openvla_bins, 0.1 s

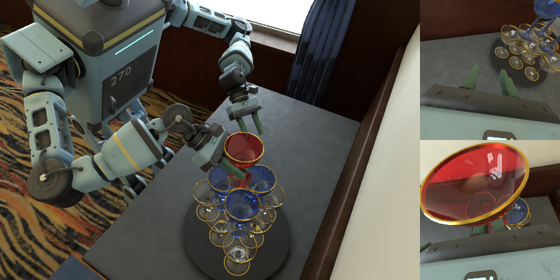R 78 79 745, 76 62 19, -40 67 -62, 12. L 153 -21 1033, 36 93 -9, -90 32 -31, 44. Base. Camera 920, 0 -67 -74

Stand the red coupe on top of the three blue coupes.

129 133 132 128 128 128 18 128 128 128 128 128 128 101 128 128 128
